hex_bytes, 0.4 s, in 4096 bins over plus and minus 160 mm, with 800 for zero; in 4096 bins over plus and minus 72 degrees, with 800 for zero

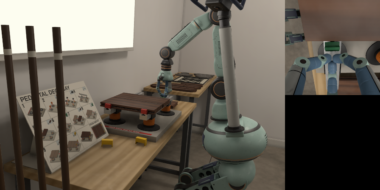R 146 340 1547, -1 100 0, -62 0 79, 3, tips 0 -11 145, 8 4 144, -8 4 144. Base. Camera 499, 1 22 98, 100 -5 0

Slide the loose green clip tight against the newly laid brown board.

8187F0800800800800E8E800800800800800800800800800800800800
